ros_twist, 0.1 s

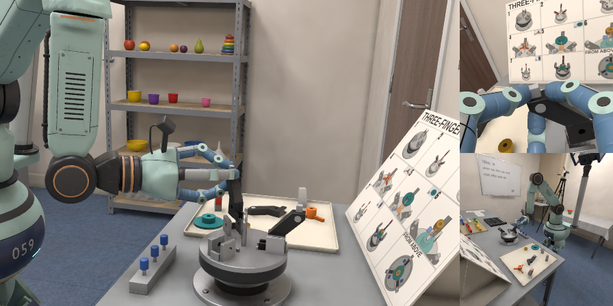R 459 -12 165, 87 48 -5, 31 -63 -71, 17, tips 0 -14 145, 16 9 146, -15 9 146. Base. Camera 584 -693 372, -17 96 -24, 98 19 4

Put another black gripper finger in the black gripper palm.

twist: {linear: {x: 0.016, y: 0.008, z: -0.006}, angular: {x: -0.19, y: 0.29, z: -0.10}}
gripper: {position: 0.002}
thumb: {thumb_x: 0.000, thumb_y: 0.000, thumb_z: 0.000}
index: {index_x: 0.000, index_y: 0.000, index_z: 0.000}
middle: {middle_x: 0.000, middle_y: 0.000, middle_z: 0.000}
cmd_vel: {linear: {x: 0.000, y: 0.000}, angular: {z: 0.00}}
